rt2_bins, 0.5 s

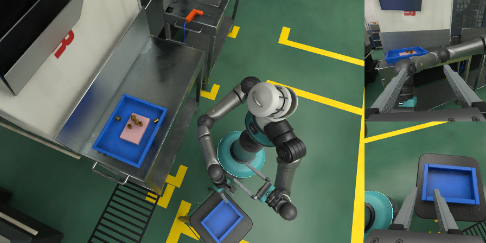R 325 252 778, -19 54 -82, 95 32 -1, 34. L 267 184 1003, 39 -92 -7, -92 -40 5, 80. Camera 564 253 1983, -14 -38 -91, -92 39 -2

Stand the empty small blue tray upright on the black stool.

1 128 128 128 128 128 128 145 128 128 128 128 128 128 0
